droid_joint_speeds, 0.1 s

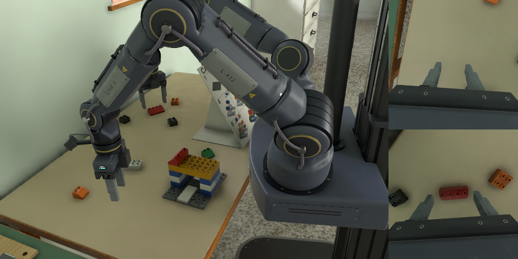R joints 15 55 -8 64 -15 56 39, 582 -388 44, 0 0 -100, -77 -64 0, 80. L joints -6 43 -6 95 -23 45 23, 503 198 81, 0 0 -100, 9 -100 0, 47. Torso joints 475. Base. Camera 141 846 639, 20 -85 -49, -98 -18 -7

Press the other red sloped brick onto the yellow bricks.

[-0.01, -0.01, 0.00, 0.03, 0.00, -0.01, 0.01, 0.27, 0.00, 0.00, 0.00, 0.00, 0.00, 0.00, 0.00, 0.57, 0.000, 0.000, 0.000, 0.00]
